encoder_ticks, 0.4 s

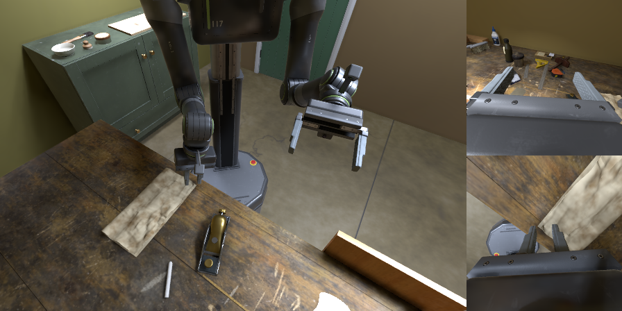R joints 14 -9 99 -19 -111 -7, 469 -200 29, 4 -17 -99, 9 -98 17, 28. L joints 23 -5 107 28 -56 -25, 649 64 290, 84 -52 -18, -53 -85 0, 110. Torso joints 831. Camera 912 -171 618, -66 14 -74, 19 98 2
2210,1949,3180,1831,788,1969,28,2314,1986,3269,2368,1413,1762,110,831

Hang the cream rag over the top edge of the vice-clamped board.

2198,1961,3249,1868,759,2176,28,2314,1986,3268,2368,1413,1762,110,831
